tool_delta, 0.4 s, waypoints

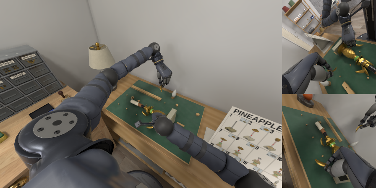R 81 556 287, 1 100 -1, 5 1 100, 0, tips 16 39 124, 16 56 126, 6 44 69, -9 41 62, -21 40 56. L 137 416 498, 6 100 -1, -59 5 80, 0, tips 14 -39 125, 16 -55 126, 7 -43 71, -10 -40 64, -21 -40 58. Base. Camera 612, 0 71 71, 100 0 0

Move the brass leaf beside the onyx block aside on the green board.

R499502526500502500500t500504499i501495499m500500500r500500500l500500500 L498500501500500500500t500496498i500503499m500500500r500500500l500500500 B500500500
